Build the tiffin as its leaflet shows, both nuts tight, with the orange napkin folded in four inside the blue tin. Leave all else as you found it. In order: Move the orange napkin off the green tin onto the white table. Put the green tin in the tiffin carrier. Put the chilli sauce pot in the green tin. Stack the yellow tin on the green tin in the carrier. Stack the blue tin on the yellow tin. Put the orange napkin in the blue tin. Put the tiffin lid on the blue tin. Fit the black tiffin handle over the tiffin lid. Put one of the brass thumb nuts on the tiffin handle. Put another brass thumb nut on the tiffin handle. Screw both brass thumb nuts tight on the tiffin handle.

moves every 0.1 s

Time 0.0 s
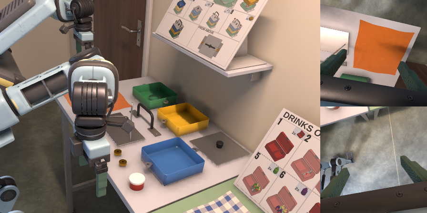C528 R470634396500600499550500413110e455592471 L432624563500600500450500587110e368585604

hold
R500498500e502502499 L500498500e502503501
R500492500e505505498 L500491500e506507503
R500485499e506502497 L500484500e508505503
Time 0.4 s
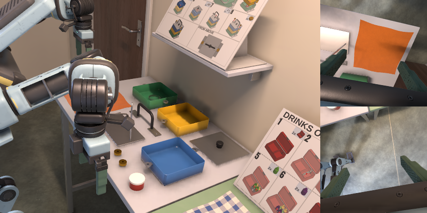C528 R470632396500600499550499413110e456593471 L432621563500600500450501587110e369586605

R500479500e504496496 L500478499e507499501
R499473500501500499500e503492495 L499473499e507495498
R499476500e502490495 L499476500501500500500e505493498
R500479500e501488497 L500478500e504490498
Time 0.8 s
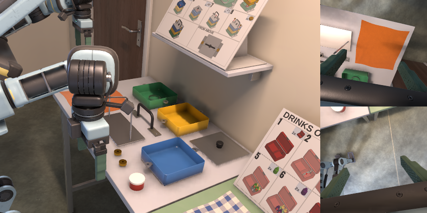C528 R469621396501600500550499413110e458590469 L431610563501600500450500586110e372585604

R501478500e500486497 L501478500e503487498
R500478500e500485497 L500478500e502486498
R500477500e499485497 L500477500e502485497
R500478500e499485498 L500478500e502486497
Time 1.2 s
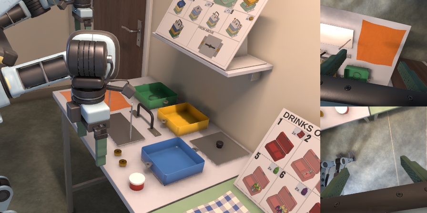C528 R470611396501600500550499413110e457583468 L431600563501600500450500586110e373578603

R500480500e499486498 L500480500e501486497
R500484500500500501500e499490498 L501484500e501489498
R500490501e500495499 L501492501e501494499
R501497500e501502499 L501499501499500500500e501499500
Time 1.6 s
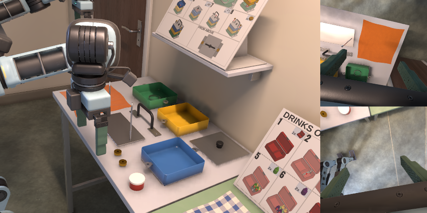C528 R470605396500600500550500414110e457579467 L432595563500600500450500587110e374573602

hold
L500499500500500500500
R500499500500500500500
hold
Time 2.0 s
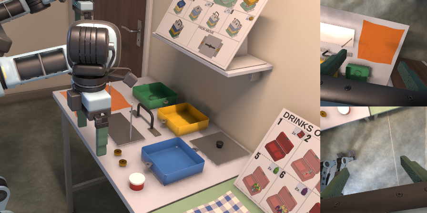C528 R470605396500600500550500413110e457580466 L432595563500600500450501587110e374574602

R500499500 L500500500
R499499500499501500500
R497498498499502501500
R495497496498503502500
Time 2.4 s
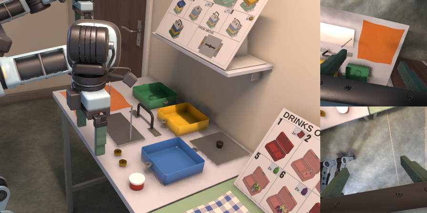C528 R469605395499600498548499413110e457580467 L432595563500600500450501587110e374574602

R492496493497505503500
R490495492496507504500
R488492490494509505500
R486490489493511506500
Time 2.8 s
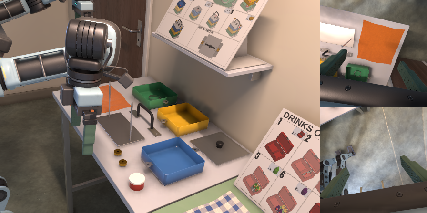C528 R464602392492599492538496408110e458582465 L432595563500600500450501587110e374574602

R483489488492512507500
R480487488491514508500
R478484488489516509500
R476481489488518509500
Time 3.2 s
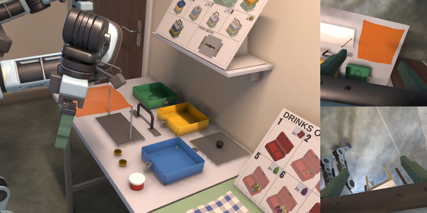C528 R455595387476595481518485403110e460585462 L432595563500600500450501587110e374574602

R474478490487520509500
R472475492485521509500
R471472495483523510500
R470469500481525510500
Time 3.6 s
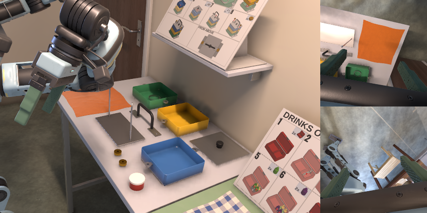C528 R442584385455585472489463408110e462590457 L432595563500600500450501587110e374574602

R471467505479526510500e504513488
R471464510477527510500e503511489
R472462516476528510500
R474461523473529510500
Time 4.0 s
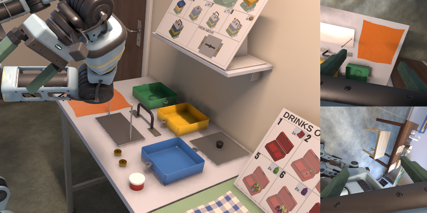C528 R430568391430565470464432437110e464596451 L432595563500600500450501587110e374574602

R477462531471531510500e503517483
R480463540468532510500e502517484
R484466547466532510500e502517480
R488471555465533510500
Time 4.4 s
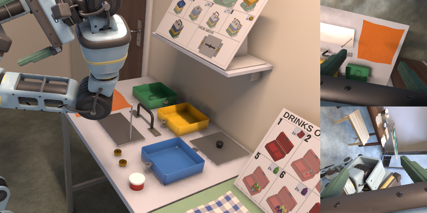C528 R423552410410540483460408497110e464603443 L432595563500600500450501587110e374574602

R491479556467533509500
R492489545475529507500e500515458
R491497529487522504500e498511452
R489501516496516502500e495506451
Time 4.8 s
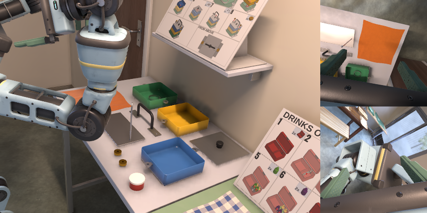C528 R420548428405528509477410538110e464609427 L432595563500600500450501587110e374574602

R487503510500513500500e493502452
R488505509501512498500e490500451
R490506510501511498500e487498451
R492509510502510498500e484497452
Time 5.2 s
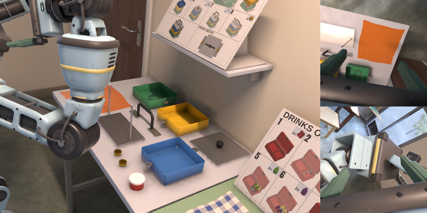C528 R416551432408530525482411541110e459609406 L432595563500600500450501587110e374574602

R496512509505508497500e480498451
R501514506510505497500e477499454
R504514502513502496500e477500460
R506514500514500496500e478499466
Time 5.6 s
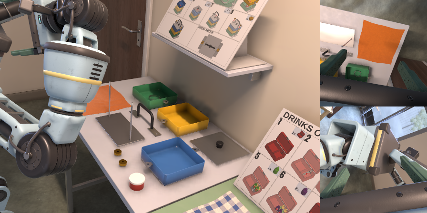C528 R416557435412531536479406528110e449609387 L432595563500600500450501587110e374574602

R505513499515499495500e479496471
R504512499514497495500e479492473
R503512500514496494500e479488474
R502511501513496494500e481484478
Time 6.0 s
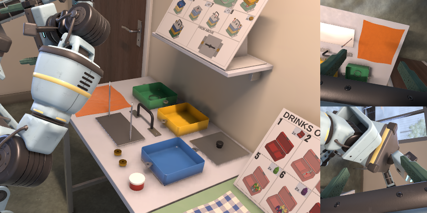C528 R418562435413530538470405507110e439606375 L432595563500600500450501587110e374574602

R502510502512495494500e482481480
R501509503512494494500e483478482
R500509504512493494500e485476486
R500508504511492494500e488473490
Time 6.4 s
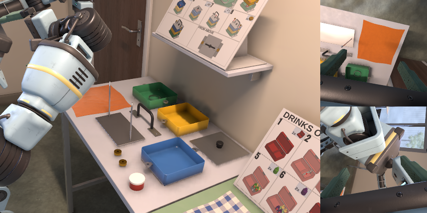C528 R418566436412532535462408488110e431597368 L432595563500600500450501587110e374574602

R500507505511491495500e490471493
R500508507511491495500e492471496
R499508508511490496500e495471500
R499507508510489497500e499472504
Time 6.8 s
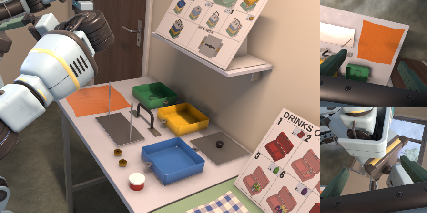C528 R418570439410533526459415467110e428584366 L432595563500600500450500587110e374574602

R499507508510488498500
R499507509511488499500
R498508509511488501500
R498508509510487502500
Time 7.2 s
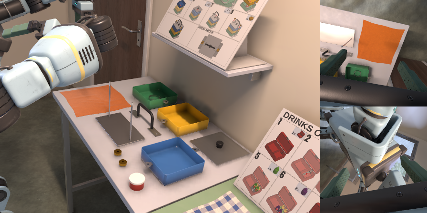C528 R418573443406531514467422447110e429573370 L432595563500600500450500587110e374574602

R498508509510487502500
R498508510511488503500
R498508510510489504500e509481519
R498508509510489505500e509481520
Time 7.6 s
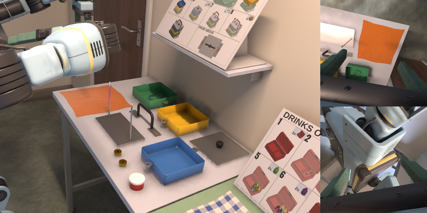C528 R417577447403525501481430431110e433563377 L432595563500600500450500587110e374574602

R497507509510489506500e511485521
R497507509510489507500e512489521
R497508508510490507500e512491521
R497508507509491508500e511492521
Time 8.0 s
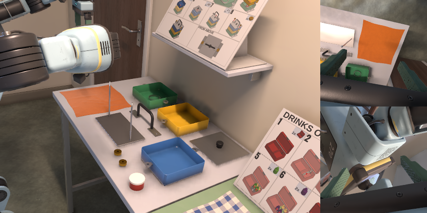C528 R416580451402516488500441419110e439558386 L432595563500600500450500587110e374574602

R497507507509492508500e511494521
R497507507508492508500e511497520
R497507506508493508500e510497519
R497507506507494508500e510498518
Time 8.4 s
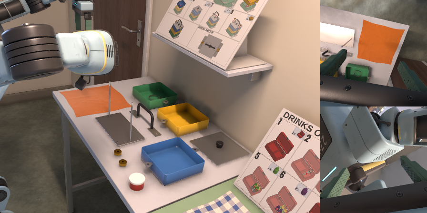C528 R414583454403506478517453413110e444556395 L432595563500600500450500587110e374574602

R497505505507495507500e509500517
R498505505506495507500e508500515
R498505504505496507500e507501515
R498504504505496506500e506501513
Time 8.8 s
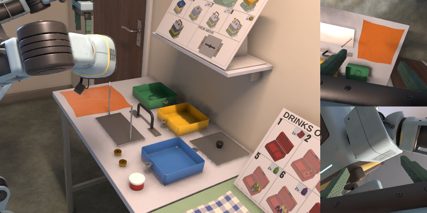C528 R413585456404498471527463411110e448556402 L432595563500600500450500587110e374574602

R498504503504497505500e505500511
R498503502504498504500
R498503502503498504500
R499503502502498503500
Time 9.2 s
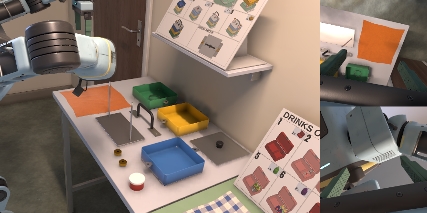C528 R413587457406494467533470410110e450557406 L432595563500600500450500587110e374574602

R499502501501499502500
R499501501501500501500
R500500500
hold
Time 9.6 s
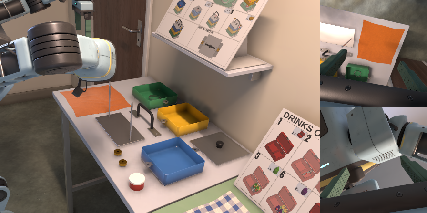C528 R413587457406493467534472410110e451557407 L432595563500600500450501587110e374574602

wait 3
R500500501
R499500502499502500500
R499499503499504499500
R499499503499505498500e496496495
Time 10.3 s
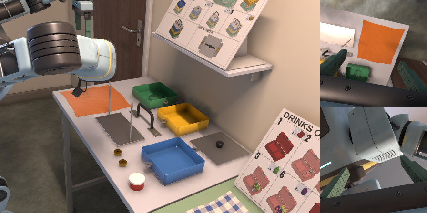C528 R412587458405493470531471409110e450557406 L432595563500600500450501587110e374574602

R499499505498507498500
R499499507498509498500
R501498507497511498500e493496489
R501498509497512498500
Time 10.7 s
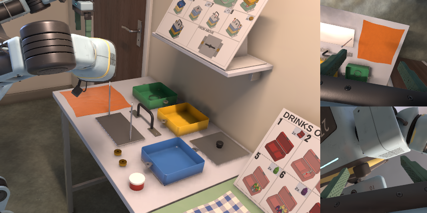C528 R412586460402495483518467407110e448556402 L432595563500600500450501587110e374574602

R502498511497514498500
R503497512496516498500
R505496513495517498500e489497483
R508496514495518499500e489497483
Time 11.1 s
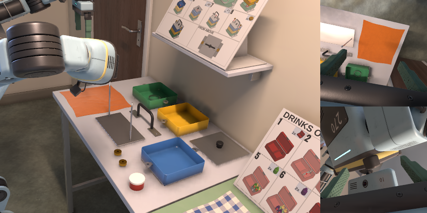C528 R414585465400498506495461408110e444555396 L432595563500600500450501587110e374574602

R511494516495520500500e488500481
R514493516495522502500e488504479
R517493516495522503500e488505479
R520492515495523505500e487505478
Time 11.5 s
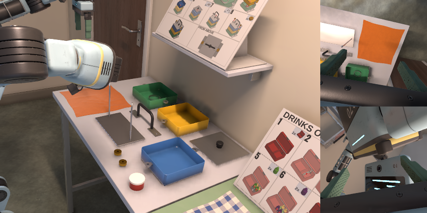C528 R420582472407498537468454417110e439556388 L432595563500600500450501587110e374574602

R524491515495524507500
R528490514495524509500
R532490512495524511500
R536489510495525513500
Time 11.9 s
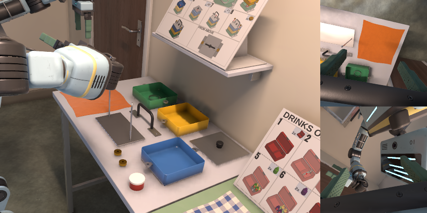C528 R433578478428491568448442437110e433560378 L432595563500600500450501587110e374574602

R539489507496524516500
R541490504497523519500e489520481
R543493503498522521500e491523482
R544495501498521523500e492524484
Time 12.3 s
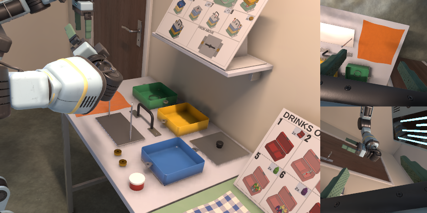C528 R451574479460478589448425459110e428568370 L432595563500600500450501587110e374574602

R545497499499519525500e493524485
R545501497499517528500e496526489
R544505498500515530500e498526491
R542510499500514531500e500527494
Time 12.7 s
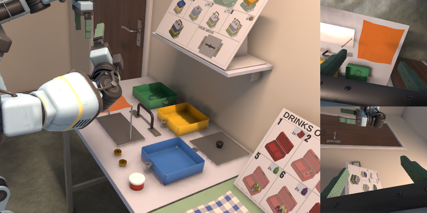C528 R470575477496469595474408470110e425579365 L432595563500600500450501587110e374574602

R539514501500511532500e502528496
R535518504501509533500e505525500
R531523508501507534500e508523503
R526527512500505535500e511523506
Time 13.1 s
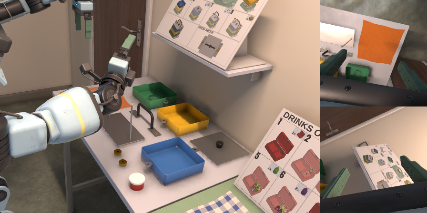C528 R486583478525473593517407468110e428591365 L432595563500600500450500587110e374574602

R520528517499503535500e512523507
R513532521497501534500e514521510
R506533524496499533500e515516513
R500533527495498533500
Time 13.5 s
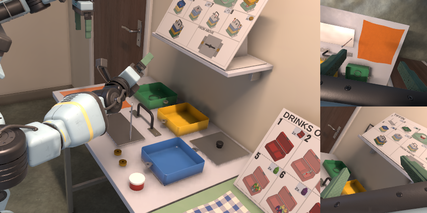C528 R492596487537490592561427468110e434600370 L432595563500600500450500587110e374574602

R495534529494498532500
R490533528491497531500e518506517
R490530523489498527500e517497517
R493526516486500523500e515494515
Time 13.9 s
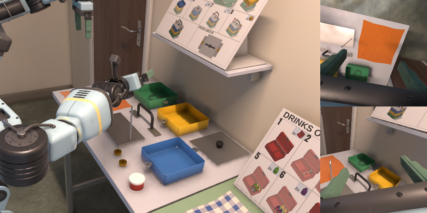C528 R489611499533517593588460476110e441602377 L432595563500600500450500587110e374574602

R498523507484502520500e512493513
R501519498483504518500e509491511
R503516492482505516500e508489510
R502513489482505514500e507488508
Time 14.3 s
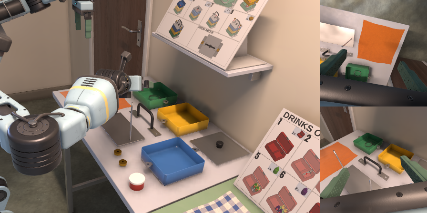C528 R489619499528547584596482478110e446599381 L432595563500600500450501587110e374574602

R500511487482505513500e507487509
R497508486482505512500e507487510
R494506485483504512500e506485509
R492505484483504511500e506484510
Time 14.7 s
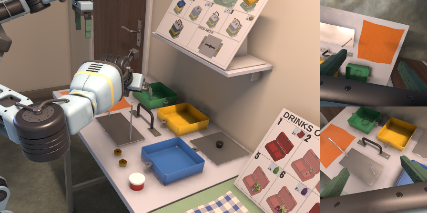C528 R488623493522571567596495474110e449593385 L432595563500600500450501587110e374574602

R491503484483505510500e506485510
R490501484484505510500e506485510
R490498483484504509500e505486509
R491496482484504507500e503484509 Le499499500
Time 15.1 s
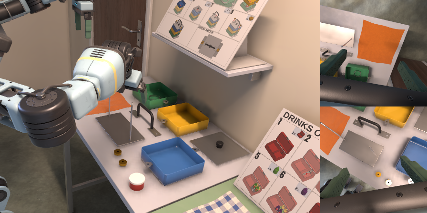C528 R483623485513588546594503467110e451587389 L432595563500600500450501587110e374574602

R491495482485504506500e502483508
R491494482486504506500e501485506
R492492482487504505500e501487506
R493491482488504504500e500487505
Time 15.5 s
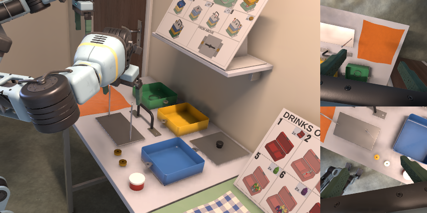C528 R479620478507596527592505461110e451580391 L432595563500600500450501587110e373574602

R494491483489504504500e499486504
R494492484489504503500e499487504
R495491486490504502500
R495492487492503502500
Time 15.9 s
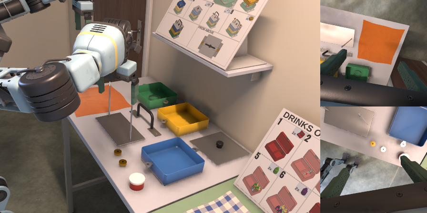C528 R476616471503599511589503454110e451575393 L432595563500600500450501587110e373574602

R496493489493502502500
R497493491494502501500e498491501
R497494492495502501500
R497496494497501501500
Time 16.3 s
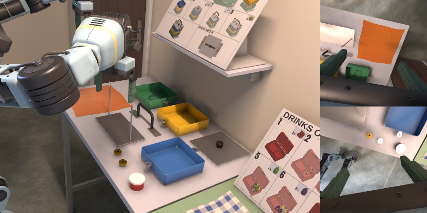C528 R475613466500600502587501451110e451572394 L432595563500600500450501587110e373574602

R499498496498501500500
hold
R500499500
hold
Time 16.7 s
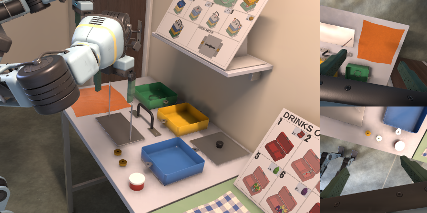C528 R474613466500600500587500450110e451571394 L432595563500600500450501587110e373574602

hold
hold
L502510502500500500495e497502503
L505522505500500500464e495502505
L509535508e493500506
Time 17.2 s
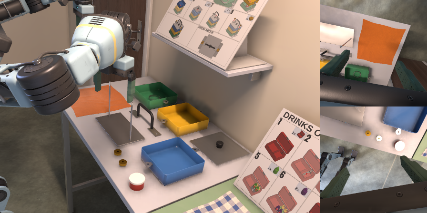C528 R474613465500600500587500451110e451572394 L433600564500600500450500586091e372574603

L511544510500500500460e493500506
L512551512500500500463e497511506
L513553512
L512553512
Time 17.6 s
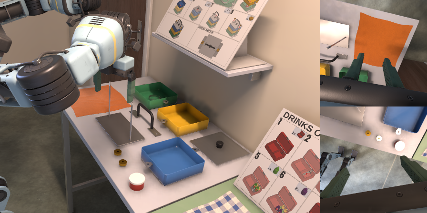C528 R474613465500600500587500451110e451572394 L438621569500600500450500587040e371579606

L511545511
L508535508
L506523505
L503512502
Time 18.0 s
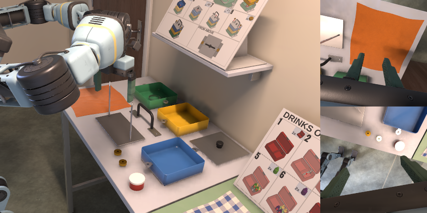C528 R474613466500600500587500450110e451571394 L442637572500600500450500586040e372587606

hold
hold
L500499500
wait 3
L500499500
